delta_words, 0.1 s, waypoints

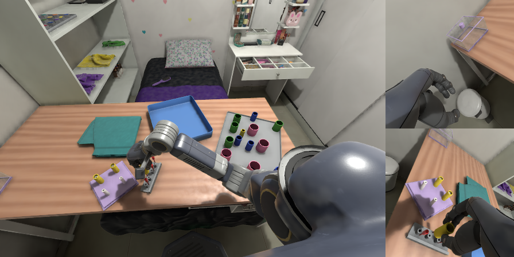R -186 526 270, 2 100 0, -96 2 29, 14, tips 15 32 124, 24 62 125, 6 59 124, -11 42 56, -22 42 51. L -580 499 -19, 0 100 0, 98 0 -19, 29, tips 14 -25 124, 24 -69 125, 6 -69 125, -10 -40 66, -21 -39 60. Base. Head -26 49. Camera 665, 0 75 66, 100 0 0

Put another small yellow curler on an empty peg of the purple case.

R left 29 up 1 near 10 ccw 3 close 14t502509498i499492497m500499500r500500500l501499501 L right 0 ccw 1 open 1t500501500m500500500r500500500l499499499 B500500500
